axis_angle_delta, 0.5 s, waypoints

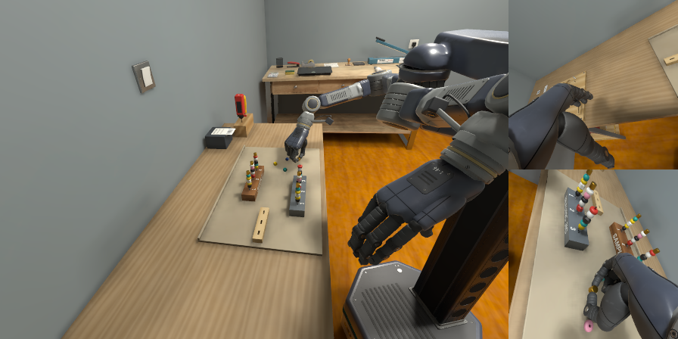R 388 -410 842, 0 0 -100, 77 63 1, 2, tips 17 34 106, 18 58 108, 6 43 69, -10 41 62, -22 40 56. L 442 229 1088, 0 0 -100, -100 0 0, 96, tips 15 12 123, 21 -106 124, 4 -106 125, -13 -107 122, -28 -104 102. Base. Camera 669 457 1402, -9 -83 -55, -98 15 -8

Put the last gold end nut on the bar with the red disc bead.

right position: 2.7 9.5 6.8; rotation: 0.45 0.71 0.55 0.1; gripper: 0.1; thumb: 0.0 0.0 -0.1; index: 0.0 -0.2 -0.1; middle: 0.0 0.0 0.1; ring: 0.0 0.0 0.0; little: 0.0 0.0 0.0
left position: 0.0 0.0 0.0; rotation: -0.38 0.92 0.14 0.1
base: 0.0 0.0 0.0
